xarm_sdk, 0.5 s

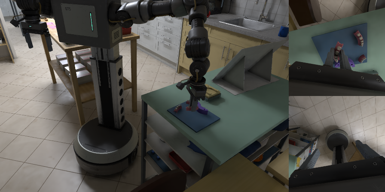R 381 -72 279, 0 0 -100, 0 -100 0, 110. L 321 694 70, 1 0 -100, -88 -47 -1, 17. Camera 1130 733 633, -79 -27 -54, -34 94 2
right.set_servo_cartesian([381.0, -71.7, 278.8, 180.0, 0.1, 0.0])
right.set_gripper_position(850)
left.set_servo_cartesian([321.2, 693.8, 70.5, -179.7, 0.0, -61.9])
left.set_gripper_position(131)

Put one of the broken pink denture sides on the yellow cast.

right.set_servo_cartesian([380.6, -71.4, 278.8, 180.0, 0.0, 0.0])
left.set_servo_cartesian([223.8, 720.9, 82.5, -179.8, -0.1, -15.7])
left.set_gripper_position(87)
